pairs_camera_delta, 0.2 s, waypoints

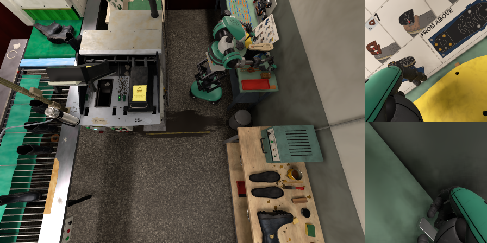R 1185 -686 1946, -1 56 83, 100 -2 3, 17, tips 17 24 107, 17 69 108, 6 43 74, -10 40 66, -22 40 59. L 947 -1156 2026, -2 27 96, -100 3 -2, 96, tips 15 12 123, 23 -106 124, 6 -106 125, -10 -40 66, -21 -39 60. Base. Camera 2448, 1 -27 -96

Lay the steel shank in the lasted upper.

R: position x=+0 y=+4 z=-5 grip=+1 thumb thumb_x=+0 thumb_y=+0 thumb_z=+0 index index_x=+0 index_y=+0 index_z=+0 middle middle_x=+0 middle_y=+0 middle_z=+0 ring ring_x=+0 ring_y=+0 ring_z=+0 little little_x=+0 little_y=-1 little_z=+0 | L: position x=+0 y=+0 z=+0 thumb thumb_x=+0 thumb_y=+0 thumb_z=+0 index index_x=-1 index_y=+0 index_z=+0 middle middle_x=+0 middle_y=+0 middle_z=+0 ring ring_x=+0 ring_y=+0 ring_z=+1 little little_x=+0 little_y=+0 little_z=+0 | base forward=+0 left=+0 turn_left=+0.0
